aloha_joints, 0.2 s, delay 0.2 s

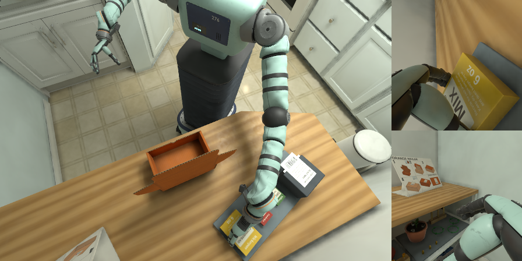R joints -21 63 19 133 73 -36 62, 403 -321 992, 36 65 -67, 93 -27 24, 81, tips 13 -10 103, 18 89 104, 3 90 105. L joints 51 41 -6 45 56 -60 -15, 672 486 867, 11 31 -94, -97 24 -4, 81, tips 12 14 102, 18 -92 102, 3 -90 105. Torso joints 251. Base. Camera 701 310 1662, -33 -20 -92, -52 85 0
[0.895, 0.724, -0.104, 0.780, 0.975, -1.039, -0.266, 1.00, 0.012, 0.014, 0.102, 0.018, -0.092, 0.102, 0.003, -0.090, 0.105, -0.362, 1.100, 0.331, 2.316, 1.282, -0.632, 1.087, 1.00, 0.013, -0.010, 0.103, 0.018, 0.089, 0.104, 0.003, 0.090, 0.105, 0.251, 0.000, 0.000, 0.000]

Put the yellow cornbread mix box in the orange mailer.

[0.895, 0.743, -0.094, 0.833, 0.990, -1.100, -0.228, 0.93, 0.013, 0.004, 0.105, 0.017, -0.086, 0.105, 0.003, -0.088, 0.105, -0.365, 1.100, 0.334, 2.317, 1.284, -0.630, 1.084, 1.00, 0.013, -0.010, 0.103, 0.018, 0.089, 0.104, 0.003, 0.090, 0.105, 0.251, 0.000, 0.000, 0.000]
